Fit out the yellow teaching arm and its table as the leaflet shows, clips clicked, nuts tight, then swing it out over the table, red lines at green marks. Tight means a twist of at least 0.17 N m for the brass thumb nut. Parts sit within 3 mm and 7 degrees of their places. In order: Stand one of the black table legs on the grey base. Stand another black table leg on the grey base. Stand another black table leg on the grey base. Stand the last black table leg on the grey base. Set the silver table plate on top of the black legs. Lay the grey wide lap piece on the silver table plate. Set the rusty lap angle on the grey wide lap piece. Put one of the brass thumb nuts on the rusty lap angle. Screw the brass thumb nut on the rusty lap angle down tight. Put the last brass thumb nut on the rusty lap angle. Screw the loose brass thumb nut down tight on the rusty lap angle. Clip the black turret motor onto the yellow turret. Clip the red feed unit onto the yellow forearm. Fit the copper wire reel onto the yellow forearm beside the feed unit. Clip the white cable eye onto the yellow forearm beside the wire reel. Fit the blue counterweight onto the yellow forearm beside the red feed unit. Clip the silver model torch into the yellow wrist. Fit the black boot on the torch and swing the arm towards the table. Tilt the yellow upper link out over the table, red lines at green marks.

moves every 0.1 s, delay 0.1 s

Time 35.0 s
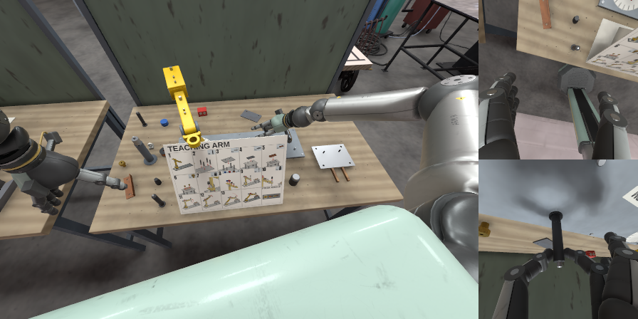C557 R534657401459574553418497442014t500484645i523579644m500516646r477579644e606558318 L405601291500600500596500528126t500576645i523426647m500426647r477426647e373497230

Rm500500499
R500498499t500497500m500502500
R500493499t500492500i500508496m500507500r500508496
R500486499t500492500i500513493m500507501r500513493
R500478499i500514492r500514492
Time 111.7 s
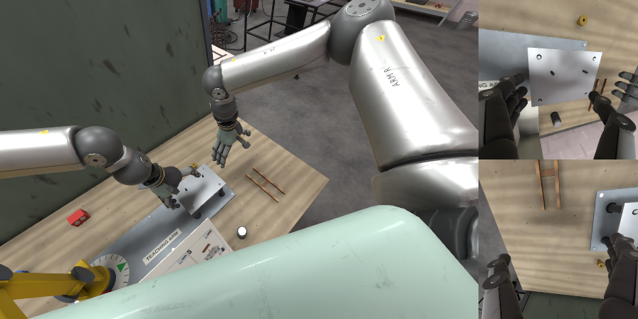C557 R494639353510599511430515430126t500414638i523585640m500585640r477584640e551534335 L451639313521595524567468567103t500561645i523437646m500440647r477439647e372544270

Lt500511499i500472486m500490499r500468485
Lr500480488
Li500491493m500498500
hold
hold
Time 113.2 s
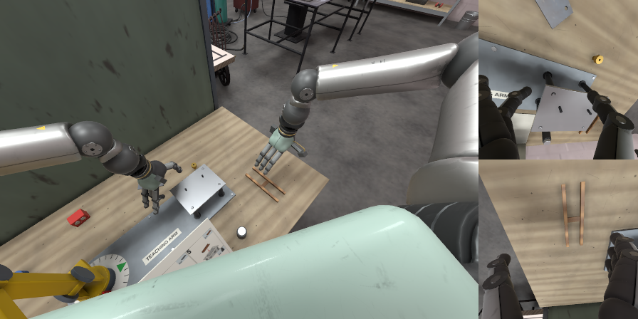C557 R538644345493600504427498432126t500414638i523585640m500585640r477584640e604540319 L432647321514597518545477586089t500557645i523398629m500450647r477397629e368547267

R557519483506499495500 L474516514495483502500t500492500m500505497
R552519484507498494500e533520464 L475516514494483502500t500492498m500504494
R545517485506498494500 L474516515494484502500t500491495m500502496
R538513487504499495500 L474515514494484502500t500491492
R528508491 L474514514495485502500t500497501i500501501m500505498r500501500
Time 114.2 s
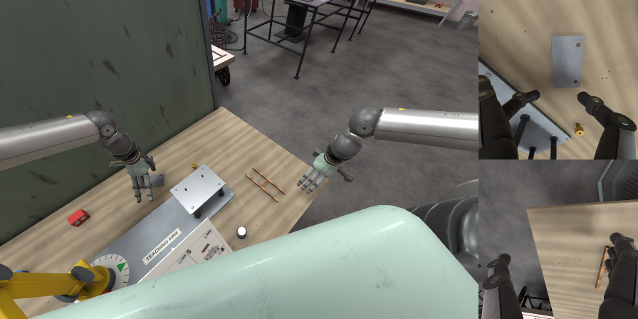C557 R577657334503599516430514430126t500414638i523585640m500585640r477584640e631553288 L405664337502600502492498600056t500539640i523398630m500466638r477398629e376556276

L487507506499495501500i500497497
L491507503499496501500
L494506501
L496505501t500501500
hold
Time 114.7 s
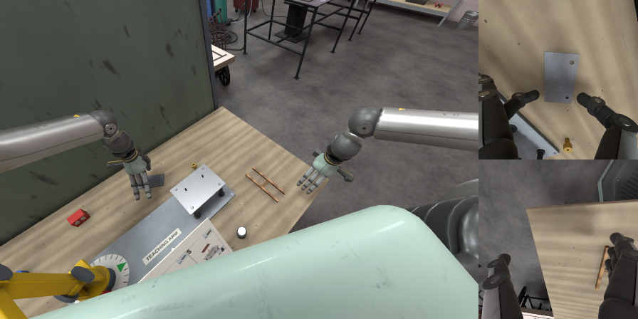C557 R577657334503599516430514430126t500414638i523585640m500585640r477584640e631553288 L398668340500600499484501599058t500538636i523400631m500463638r477397629e379559279

hold
hold
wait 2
R499499499 L499499499
hold
hold
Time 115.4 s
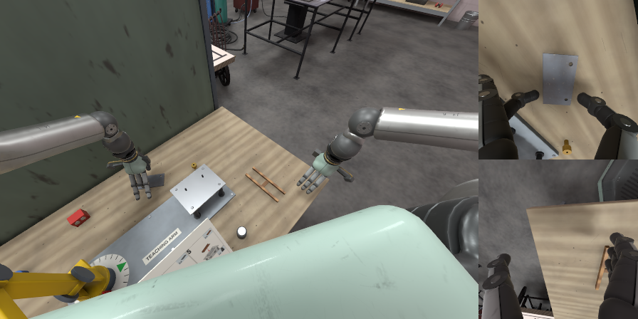C557 R576657334503599516430514430126t500414638i523585640m500585640r477584640e631553289 L398669340500600500484500599058t500539636i523400631m500463638r477397629e379559279

hold
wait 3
L499506498
L499513498500500499500
L499515498
L499515499
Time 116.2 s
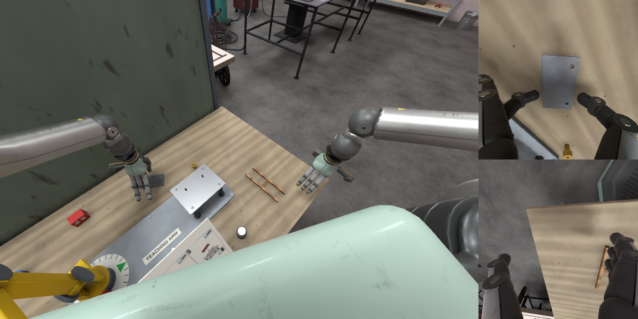C557 R576657334503599516430514430126t500414638i523585640m500585640r477584640e631553289 L398672340500600499484501599058t500539636i523400631m500463638r477397629e380561280

L500514498
L500512498
L499508499
L499505499
hold
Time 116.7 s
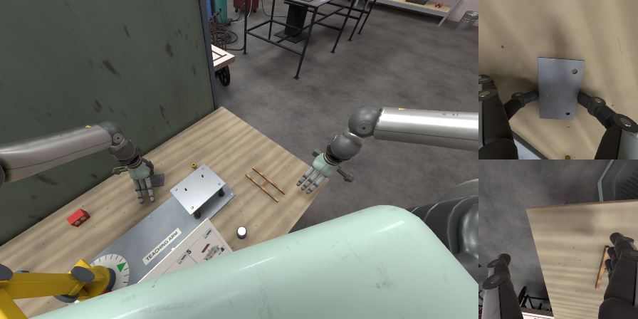C557 R576657334503599516430514430126t500414638i523585640m500585640r477584640e631553289 L397679340501600500484500599058t500538636i523400631m500463638r477397629e381565280

hold
R499499500 Lt500502501
L500502498t500496499i500499499m500508499r500501501
Li500500499r500503502
Li500501500r500503503
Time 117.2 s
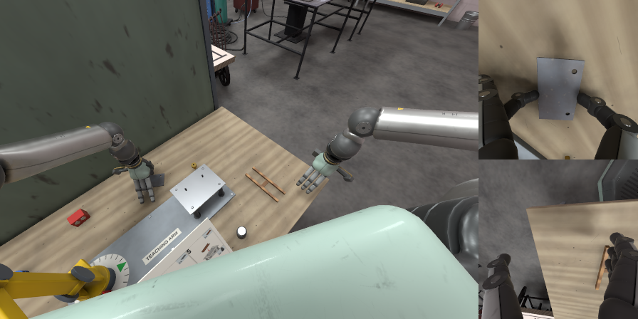C557 R576657334503599516430514430126t500414638i523585640m500585640r477584640e630553289 L397679341500600500484500599056t500538635i523400632m500464638r477398629e381565280

Lm500506499r500503502
L500501498i500498499r500504503
L500500498
hold
Lt500496499i500499499r500502502
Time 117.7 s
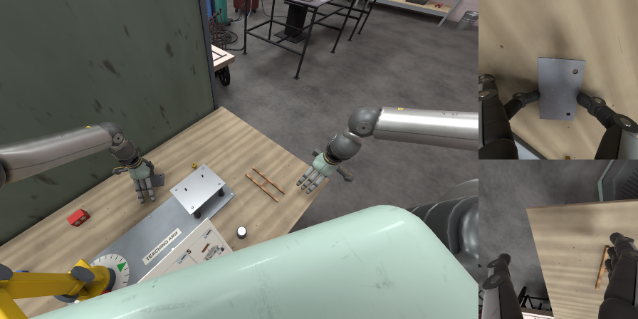C557 R576657334503599516430514430126t500414638i523585640m500585640r477584640e631553289 L398679340500600500484500599055t500537635i523402633m500465637r477403634e381565280

Li500501501
L500499498r500501501
Lm500505499
Li500499499m500505498r500499499
L499500499t500497499m500505498r500500499
Lt500496499i500499499m500506498r500501500
L499498499t500495499i500499499m500507498r500501501
L499496498t500494498i500499499m500509497r500501501
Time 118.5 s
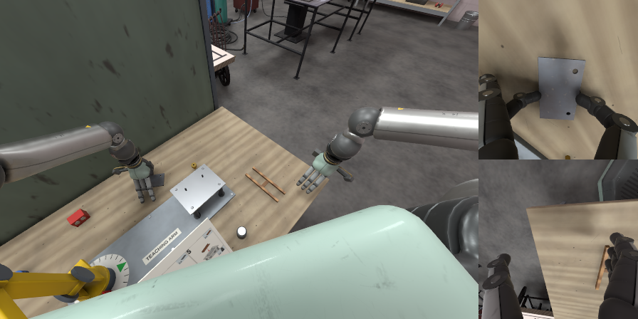C557 R576657334503599516430514430126t500414638i523585640m500585640r477584640e631553289 L398678340501600500484500599052t500536634i523404635m500467636r477405635e381565280

L500493499i500499499m500510497r500502502
L500491499t500493497m500511496
L500488499t500492497m500512496r500502502
L500487498t500494497i500498498m500508495r500502501
L500485499t500502499i500494495m500494498r500492493e499489500
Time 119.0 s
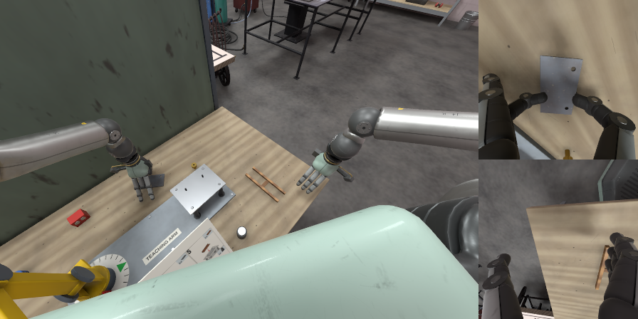C557 R576657334503599516430514430126t500414638i523585640m500585640r477584640e631553289 L398674340500600500484500599035t500530631i523406637m500477632r477407637e380563280

L499484500t500503499r500492493
Lt500503499r500491493
L500497499i500495496
hold
Li500496496
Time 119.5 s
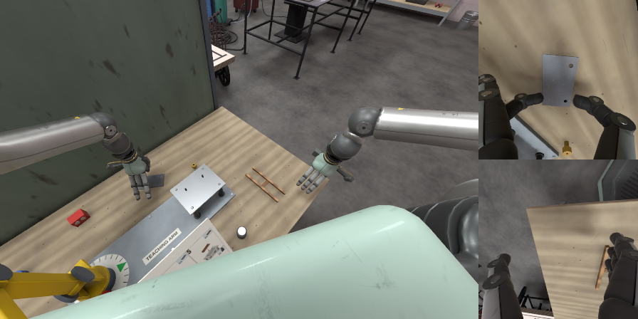C557 R576657334503599516430514430126t500414638i523585640m500585640r477584640e631553289 L398670340500600500484500599043t500531629i523402633m500471631r477397629e379559279

Li500496497
hold
hold
hold
hold
hold
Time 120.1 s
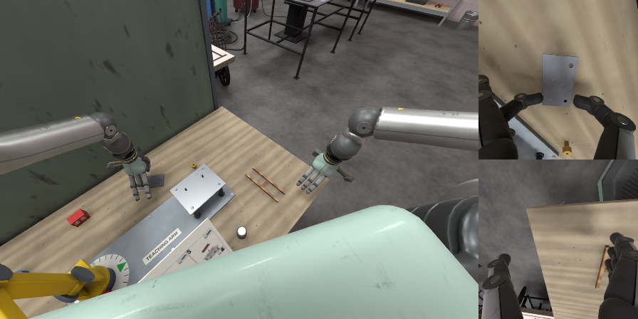C557 R576657334503599516430514430126t500414638i523585640m500585640r477584640e631553289 L398670340500600500484500599043t500532629i523397629m500470631r477397629e379559279

hold
Lt500502500m500497500
Lt500506505m500494505
Lt500507507m500492508
hold
Lm500498503
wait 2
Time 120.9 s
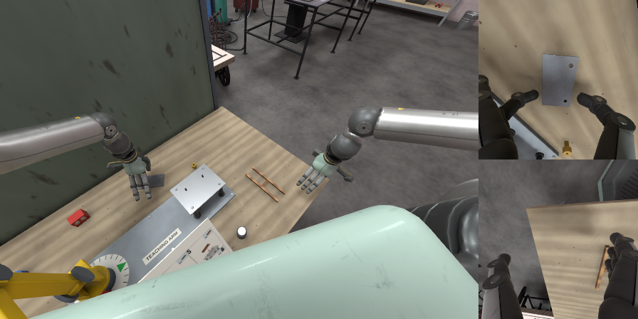C557 R576657334503599516430514430126t500414638i523585640m500585640r477584640e631553289 L398670340500600500484500599059t500539636i523397629m500462638r477397629e379559279

hold
L499498499t500501500
L499495498
L500494498
hold
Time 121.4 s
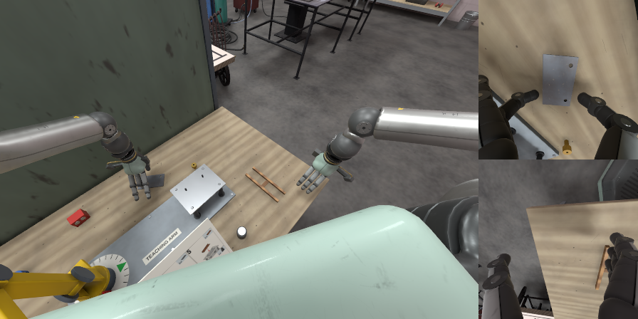C557 R576657334503599516430514430126t500414638i523585640m500585640r477584640e631553289 L397669340501600500484500599060t500540637i523397629m500462638r477397629e379559279

hold
hold
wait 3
L500506499501501500500
L500513498
L500516498500501500500
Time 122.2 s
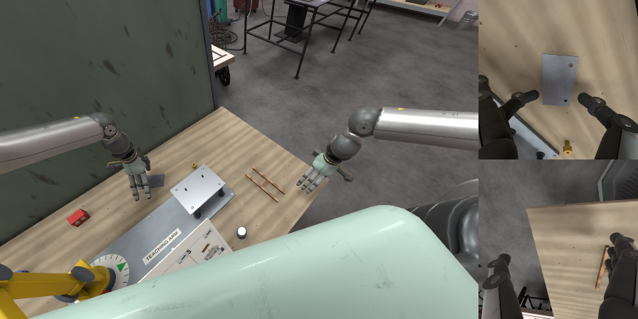C557 R576657334503599516430514430126t500414638i523585640m500585640r477584640e631553289 L398670340500600500485500599060t500540637i523397629m500462638r477397629e379559279

L500516499500501500500
L500514499
L499512498
L499508499
L500504499
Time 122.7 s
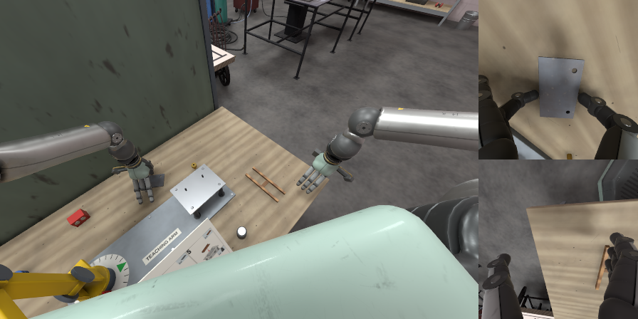C557 R576657334503599516430514430126t500414638i523585640m500585640r477584640e631553289 L398678340500600500486500599060t500540637i523397629m500462638r477397629e381564280

hold
hold
Lt500498498m500502498
Lt500496498m500503499
Lt500495499i500503502m500507499r500502501
Li500505504m500507499r500503502
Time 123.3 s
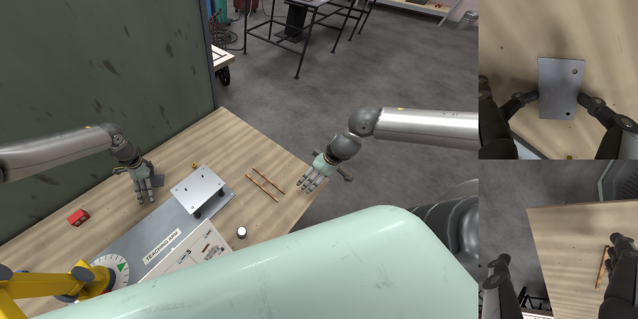C557 R576657334503599516430514430126t500414638i523585640m500585640r477584640e631553289 L398679340500600500485500599057t500538635i523398629m500463637r477398629e381565280

Li500505504r500503502
Lr500504503
Lt500497499i500503502
L499500499t500496499i500502502m500506499
Li500503502m500506498r500503502
L499500499t500496499i500503503m500508498r500503503
L499499499t500495498i500504503m500509497
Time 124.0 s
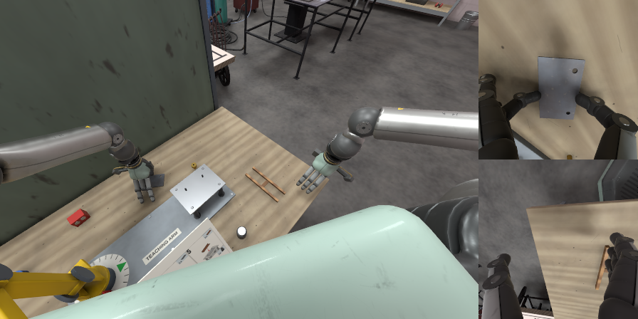C557 R576657334503599516430514430126t500414638i523585640m500585640r477584640e631553289 L398678340500600500486500599051t500535634i523404635m500466637r477404634e381565280

Lt500494498m500510497r500504503
Lt500493498i500500499m500511496r500502502
Li500501500m500512496
Lt500492497m500513495r500501500
L500498499t500491497m500514495r500498498
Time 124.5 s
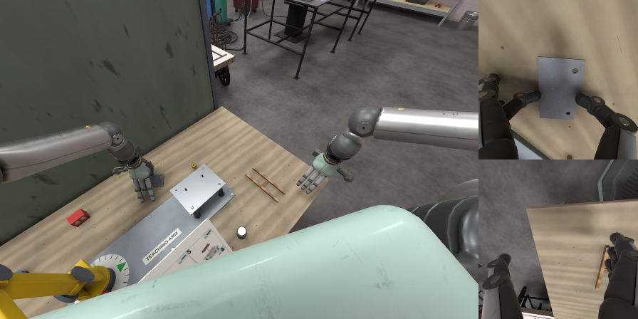C557 R576657334503599516430514430126t500414638i523585640m500585640r477584640e631553289 L398678340500600500485500599052t500536634i523408637m500466636r477406637e381564280

L500497499i500501501m500515495
L500495499t500490496i500502502m500516494
L500494499
L500492498t500488496i500503502m500518493r500496497
L500490498
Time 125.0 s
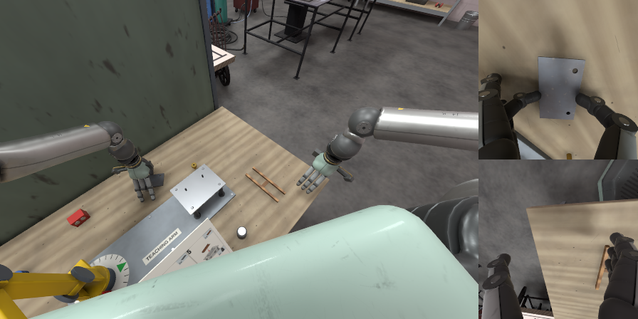C557 R576657334503599516430514430126t500414638i523585640m500585640r477584640e631553288 L398677340500600500485500599052t500536634i523410639m500466636r477409639e381564280

L499487499t500487495m500520492r500497498
L499484500t500486495i500502501m500521492
L500482499
L500482499t500485494i500502501m500523491r500499499
L500489499
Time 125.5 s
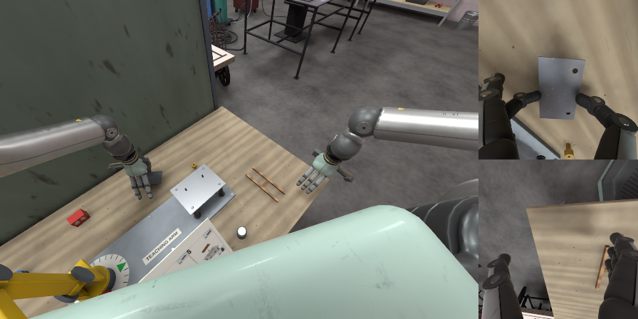C557 R576657334503599516430514430126t500414638i523585640m500585640r477584640e631553288 L398670340501600500485500599051t500536634i523413641m500466636r477407637e379560279

L500496498t500484494i500502501m500525490r500501500
Lt500483493i500503501r500503502
L499498499t500482493m500526489r500505503
L499497498500501500500i500502501m500527488r500506504
L499489489500506500500
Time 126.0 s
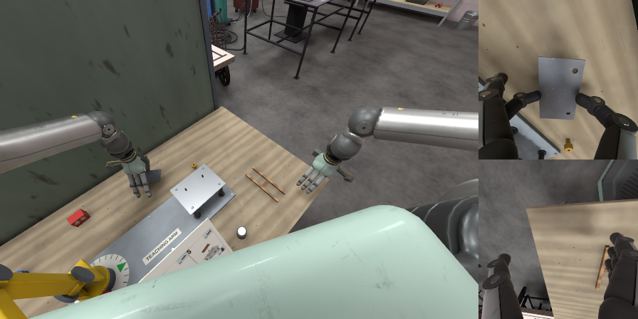C557 R576657334503599516430514430126t500414638i523585640m500585640r477584640e631553288 L398668340501600500485500599051t500536634i523417642m500466636r477410639e378558278

L499480479500511500500t500481492i500502501m500529487r500504502
L501473466501515500500
L505470456501517500500t500479491i500503502m500531486r500503501e477476470
L512468453500512500500m500531485r500504502
L521468456500502500500t500478491i500502501m500532485r500505502
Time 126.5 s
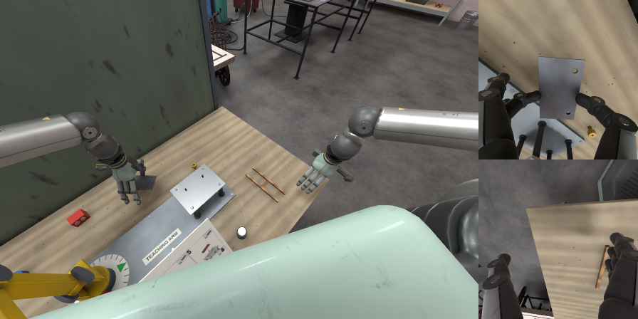C557 R576657334503599516430514430126t500414638i523585640m500585640r477584640e631553288 L398658326500600501507499600051t500536634i523419643m500467636r477416642e369550267

L533471463500491500500
L543474473499482500500t500478490i500502501r500503501
L551479484499475500500
L555484494500470500500e525488534
L557489503499469500500e534484543
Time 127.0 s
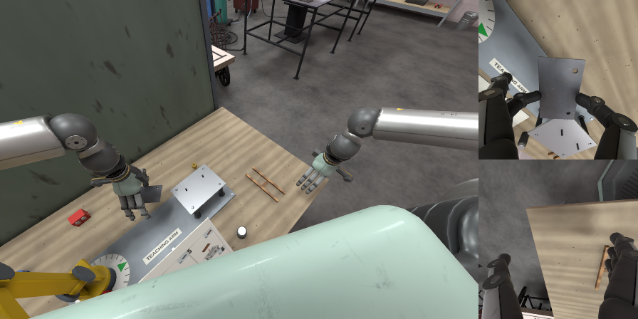C557 R576657335503599516430514430126t500414638i523585640m500585640r477584640e631553289 L418644309499600502487498599051t500536635i523421645m500467636r477422644e367545264

L558492510499470500500e539491545
L555497514500473499500e544494542
L550501516500476499500e545494537
L540502516500482500500e538499529
L532504514500488500500e531506522
